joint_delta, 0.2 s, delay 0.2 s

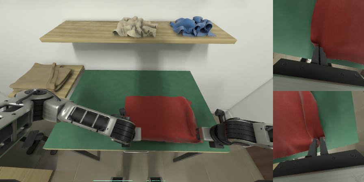R joints 71 81 -122 133 34 -55 79, 261 -308 837, 21 -2 -98, -9 -100 0, 10. L joints 58 22 -106 123 38 -88 107, 264 39 836, 21 0 -98, 0 -100 0, 2. Torso joints 481. Base. Head 0 50. Camera 117 0 1350, 64 0 -77, 0 -100 0

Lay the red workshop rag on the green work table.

R509523506508517502474528 L500500500500500500500498 B500500500
